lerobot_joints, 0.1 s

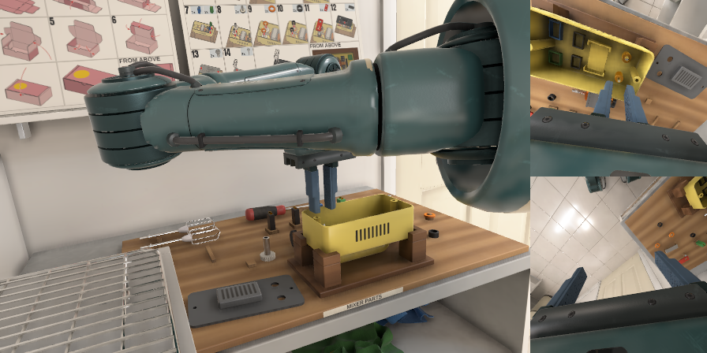R joints 133 15 -101 81 -49 98 -115, 415 -27 1236, 0 0 -100, 0 100 0, 110. L joints 79 90 -72 129 -86 95 -106, 315 368 1010, 0 0 -100, -57 82 0, 20. Torso joints 411. Base. Camera -270 352 1213, 95 18 -25, 16 -98 -9
{"right_j1.pos": 132.9, "right_j2.pos": 14.5, "right_j3.pos": -100.9, "right_j4.pos": 80.6, "right_j5.pos": -49.4, "right_j6.pos": 97.8, "right_j7.pos": -115.2, "right_grip.pos": 100, "left_j1.pos": 79.4, "left_j2.pos": 90.0, "left_j3.pos": -72.5, "left_j4.pos": 128.8, "left_j5.pos": -85.9, "left_j6.pos": 95.3, "left_j7.pos": -106.4, "left_grip.pos": 18, "t1.pos": 410.8, "forward.pos": 0.0, "left.pos": 0.0, "turn_left.pos": 0.0}

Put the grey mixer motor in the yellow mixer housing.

{"right_j1.pos": 132.9, "right_j2.pos": 14.5, "right_j3.pos": -100.9, "right_j4.pos": 80.6, "right_j5.pos": -49.4, "right_j6.pos": 97.8, "right_j7.pos": -115.2, "right_grip.pos": 100, "left_j1.pos": 79.9, "left_j2.pos": 89.0, "left_j3.pos": -70.5, "left_j4.pos": 127.5, "left_j5.pos": -84.7, "left_j6.pos": 97.6, "left_j7.pos": -87.9, "left_grip.pos": 55, "t1.pos": 410.8, "forward.pos": 0.1, "left.pos": 0.0, "turn_left.pos": 0.0}
